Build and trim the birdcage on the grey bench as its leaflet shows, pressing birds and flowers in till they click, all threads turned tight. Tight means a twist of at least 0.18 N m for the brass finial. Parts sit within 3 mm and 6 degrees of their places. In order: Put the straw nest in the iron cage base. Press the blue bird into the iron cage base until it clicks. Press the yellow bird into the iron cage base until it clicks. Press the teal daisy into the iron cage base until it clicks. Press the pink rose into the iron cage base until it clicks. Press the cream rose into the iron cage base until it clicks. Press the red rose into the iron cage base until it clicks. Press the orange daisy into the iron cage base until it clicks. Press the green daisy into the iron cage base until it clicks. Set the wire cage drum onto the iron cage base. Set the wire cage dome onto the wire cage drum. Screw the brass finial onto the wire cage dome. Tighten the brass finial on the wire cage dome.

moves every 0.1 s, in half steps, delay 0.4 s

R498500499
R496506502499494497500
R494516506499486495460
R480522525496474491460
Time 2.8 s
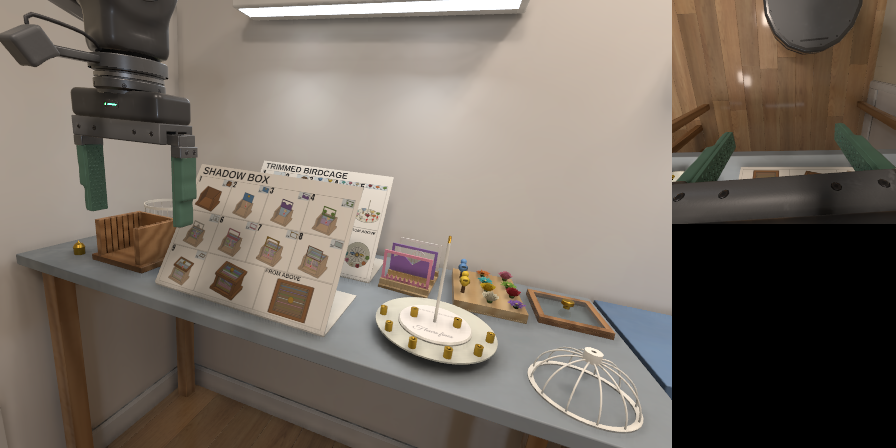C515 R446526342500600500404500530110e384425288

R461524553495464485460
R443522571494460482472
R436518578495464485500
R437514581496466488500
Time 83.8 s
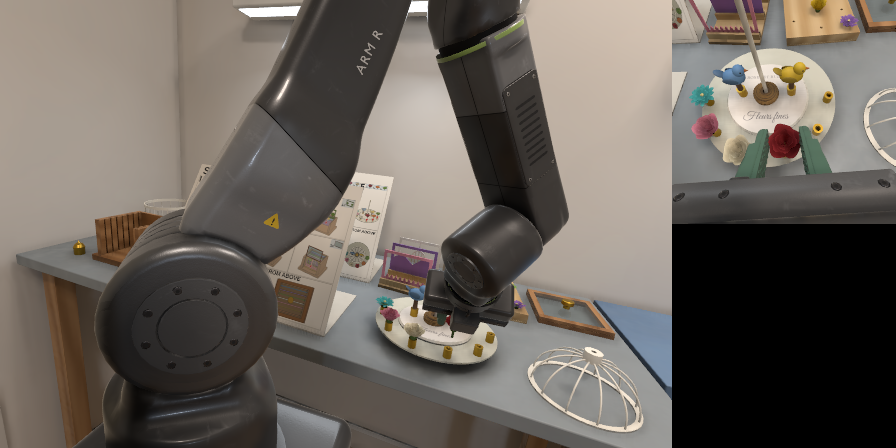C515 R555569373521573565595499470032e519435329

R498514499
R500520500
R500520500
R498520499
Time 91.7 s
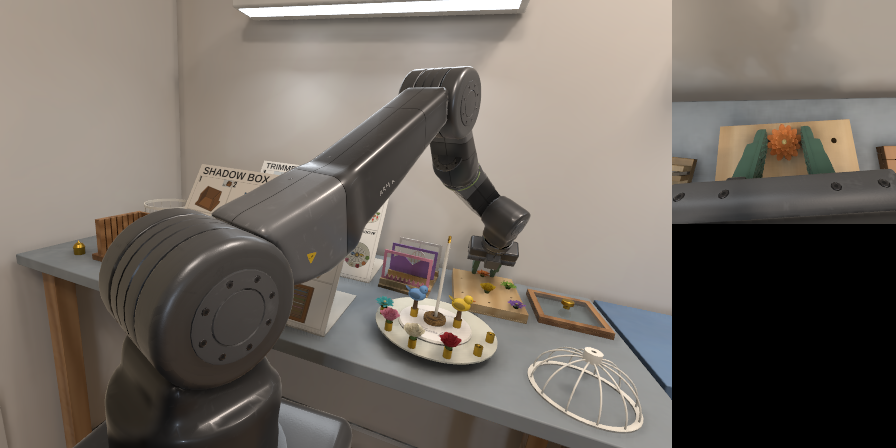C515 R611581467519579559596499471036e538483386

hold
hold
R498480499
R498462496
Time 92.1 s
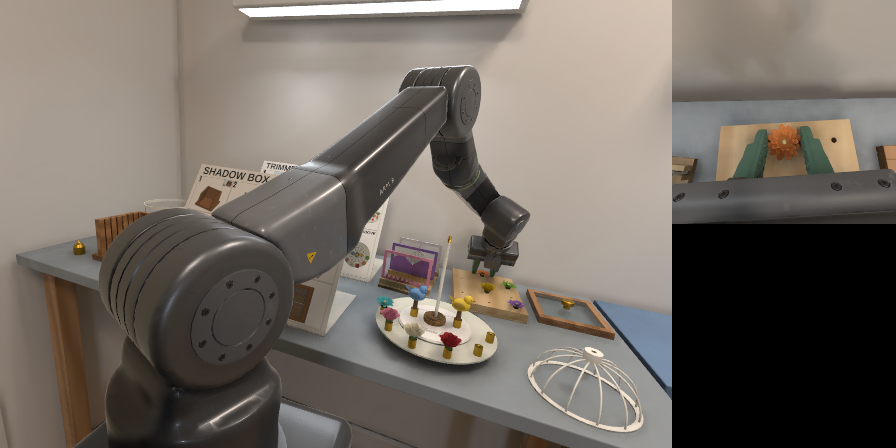C515 R611581467518579558596500471035e538483385

R497448486500502500500
R496446472500504500500
R495450443500506500500
R493456416500508500500
R492462401500508500500
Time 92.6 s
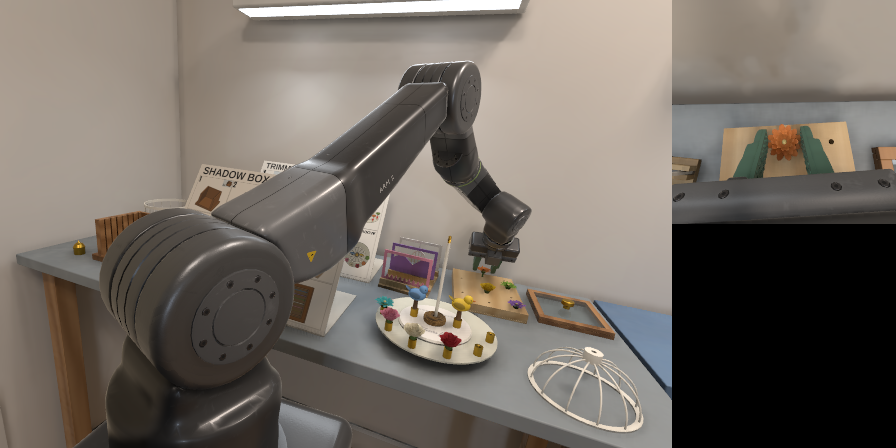C515 R611578467518579558596500471035e537480385

R491466399500506500500
R489470399500506500500
R487472398500508500500
R483476398500510500500
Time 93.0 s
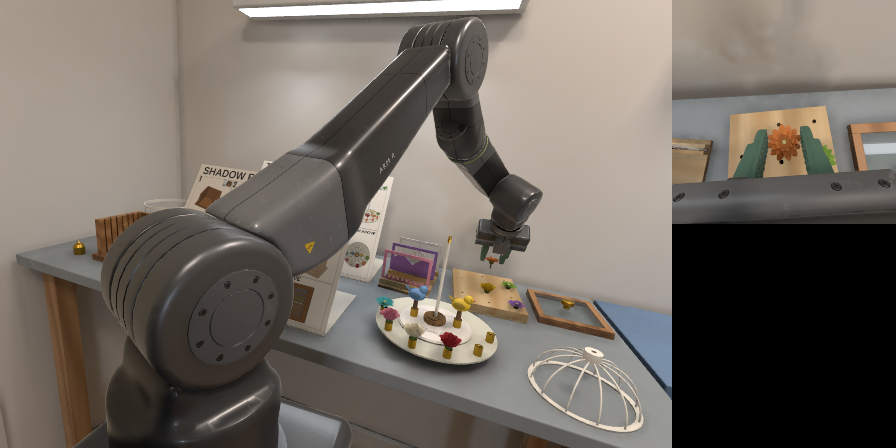C515 R610568458521579558594500467035e534468377

R474482400500510500500
R464488401499510502500
R456492403497512501500
R449498408498512499500
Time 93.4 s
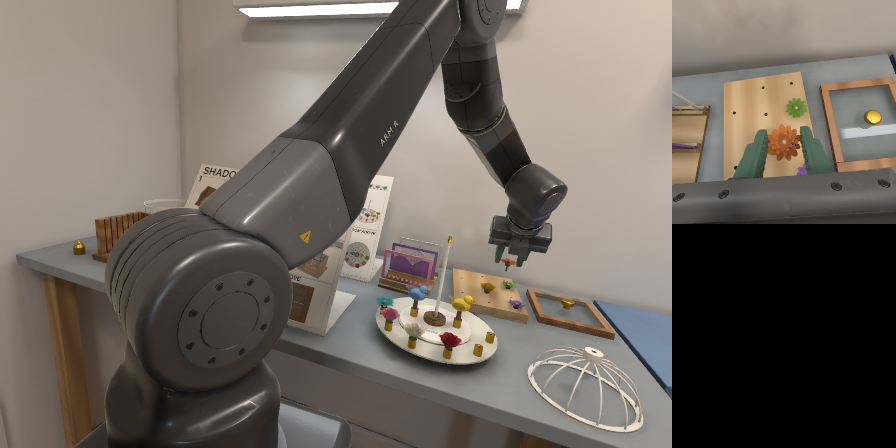C515 R608561436524579557592500462035e530455363

R441504412500510500500
R436510417499510502500
R431514421499510502500
R428518426500508500500
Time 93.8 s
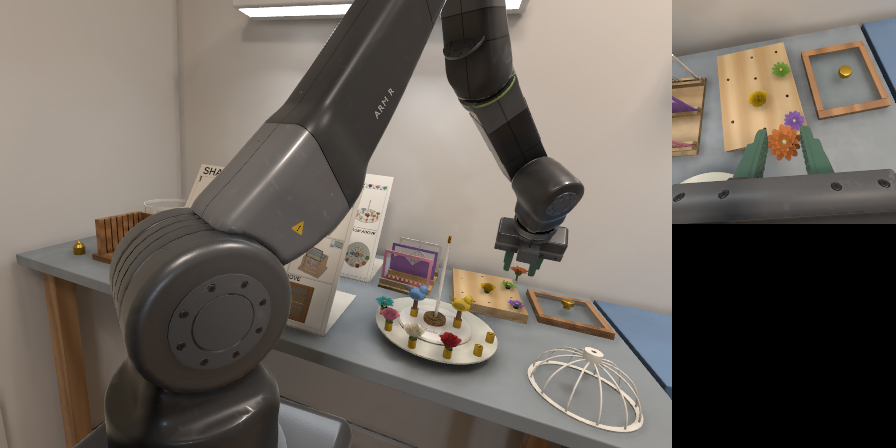C515 R601558411529579554588500453035e524444351

R428522426500506500500
R431530430500506500500
R438536436499508502500
R458536458499506502500
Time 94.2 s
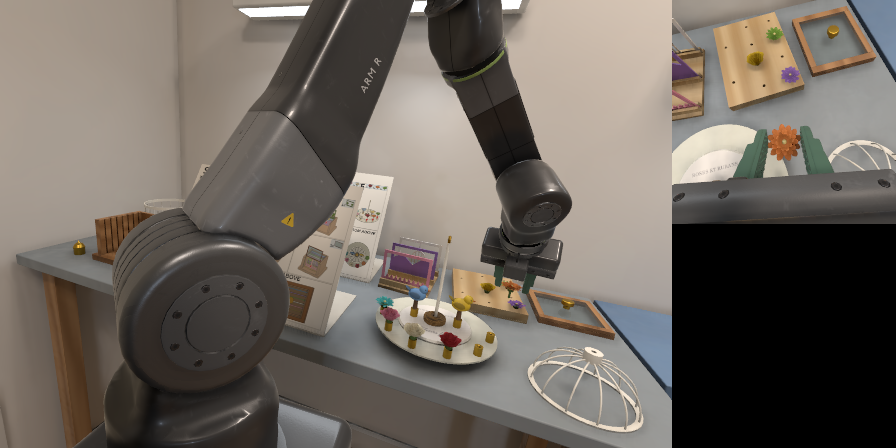C515 R587560393533579552584500446035e516437342

R478530479500504500500
R491518492
hold
R498500499
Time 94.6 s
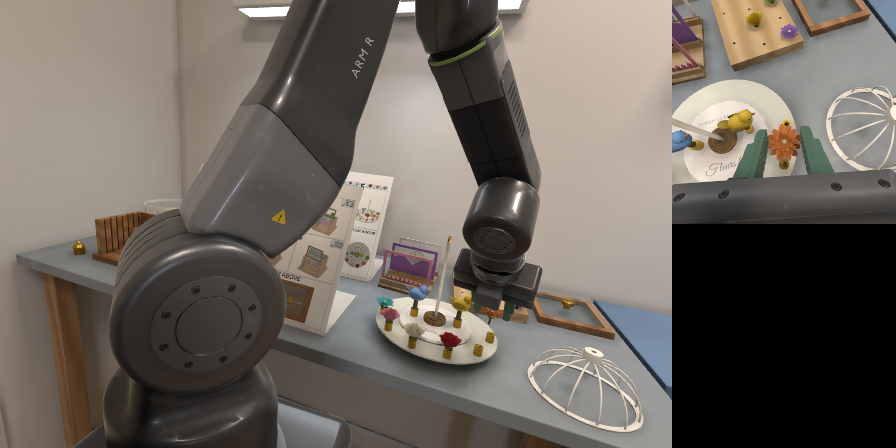C515 R573565379536578551582500442035e514434335

hold
hold
hold
R497500501
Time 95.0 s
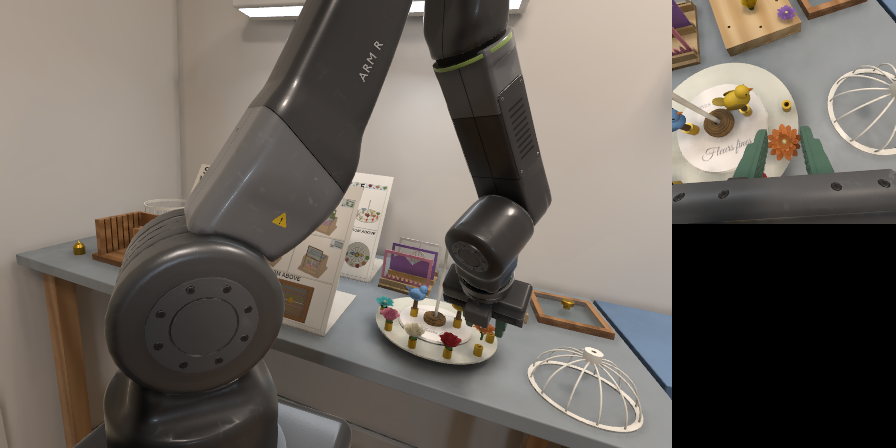C515 R569570375537579549580500440035e517435334

hold
R497500501
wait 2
R499506502500502500504
R499512502
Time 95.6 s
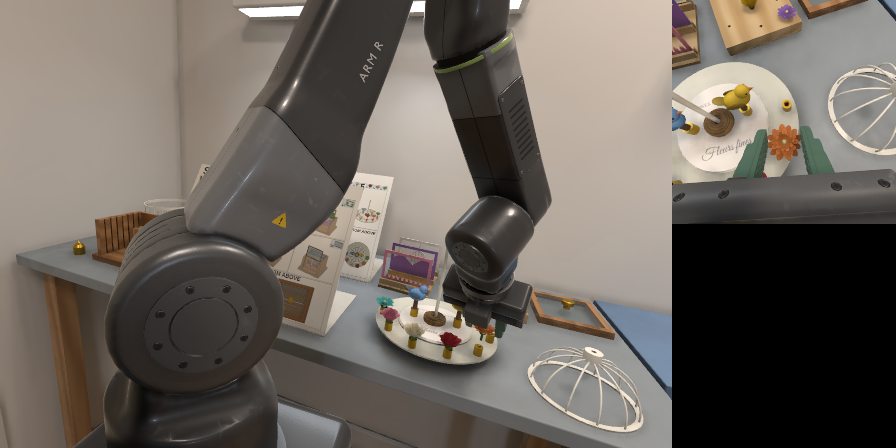C515 R569571375537579549580500440036e517435334

R497518501
R497520501
R498520499
R500518500
R497518501
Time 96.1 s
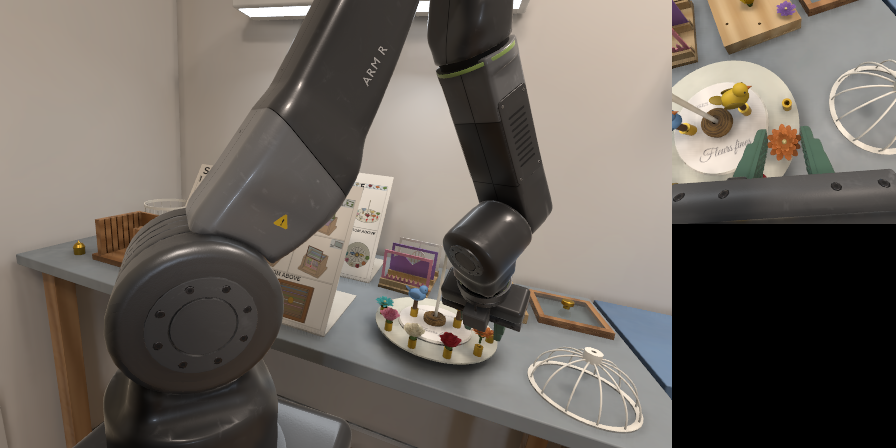C515 R569573375538579549579500439035e519436335

R497516501
hold
hold
hold
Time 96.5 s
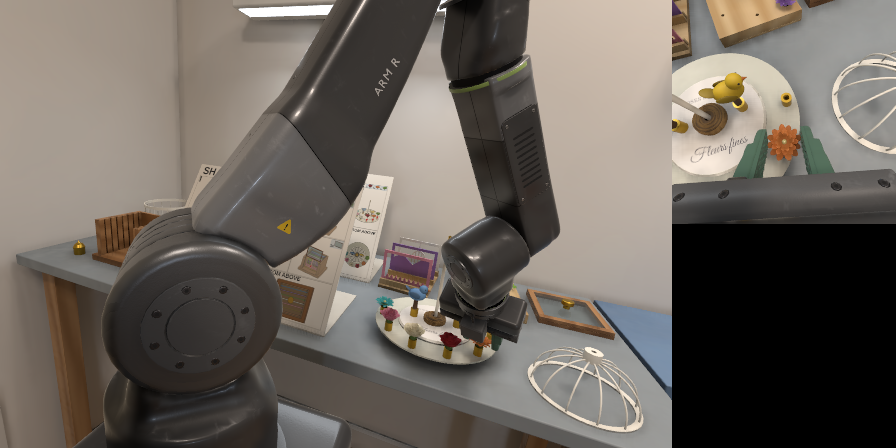C515 R569577375538579549579500439035e525439336

R499504502
R500498500
R500496500497500501500
hold
